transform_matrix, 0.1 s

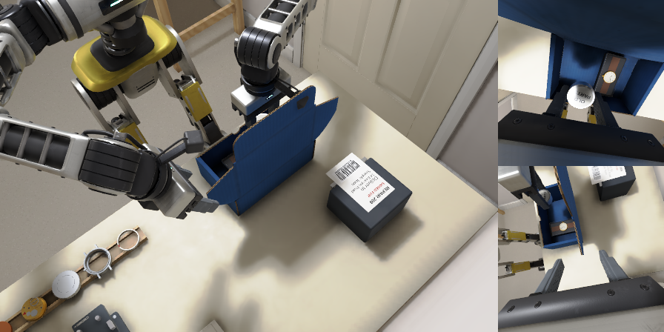R 557 -145 1063, 0 45 -89, 100 0 0, 67. L 472 68 973, 0 0 -100, 0 -100 0, 45. Camera 887 -253 1682, -43 28 -86, 63 77 -6
right matrix: -0.002 1.000 -0.003 0.557 0.892 0.003 0.452 -0.145 0.452 -0.002 -0.892 1.063; gripper: 0.067
left matrix: 1.000 -0.001 -0.004 0.472 -0.001 -1.000 -0.001 0.068 -0.004 0.001 -1.000 0.973; gripper: 0.045

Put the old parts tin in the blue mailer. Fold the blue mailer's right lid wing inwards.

right matrix: -0.003 1.000 -0.003 0.557 0.892 0.004 0.451 -0.145 0.451 -0.001 -0.892 1.063
left matrix: 1.000 -0.001 -0.004 0.476 -0.001 -1.000 -0.001 0.069 -0.004 0.001 -1.000 0.966; gripper: 0.036
